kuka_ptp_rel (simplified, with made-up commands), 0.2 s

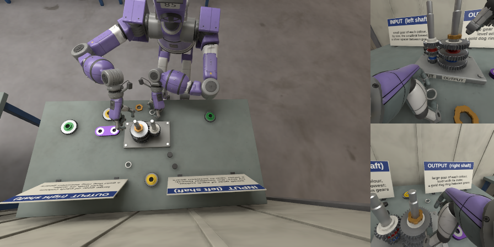R joints 111 52 -61 111 -124 77 -93, 612 -149 138, 19 45 -87, 93 -38 0, 35, tips 15 12 111, 15 82 112, 6 43 74, -10 40 66. L joints 112 12 -92 117 31 -106 146, 492 -77 5, 29 -38 -88, -79 -61 0, 27, tips 16 -18 107, 16 -76 107, 7 -43 74, -10 -40 66. Torso joints 277. Base. Camera 892 99 944, -35 2 -93, -9 99 6

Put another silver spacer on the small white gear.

R: PTP_REL {A1 0.16, A2 -0.06, A3 0.05, A4 -0.08, A5 0.10, A6 0.11, A7 -0.06}
R: GRIP(35.3)
L: PTP_REL {A1 0.10, A2 0.07, A3 -0.93, A4 -0.26, A5 -0.22, A6 0.72, A7 0.57}
L: GRIP(26.1)
SET_torso({t1 -1.1})
